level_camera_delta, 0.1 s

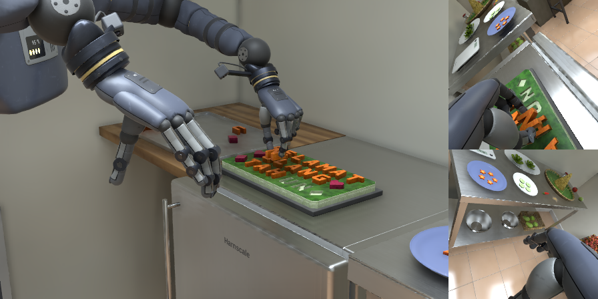R -76 259 714, 0 100 0, 98 0 -21, 96, tips 15 -12 123, 21 106 124, 4 106 125, -13 107 122, -28 104 102. L 108 420 1335, 0 100 0, -55 0 84, 14, tips 15 -26 124, 15 -65 125, 7 -45 62, -11 -43 56, -22 -42 51. Base. Camera 510, 0 30 95, 100 2 0

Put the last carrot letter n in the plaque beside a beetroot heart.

R500500500 L529509458500499499486t501493498i501507498m500500500r500500500l501501500 B500500500
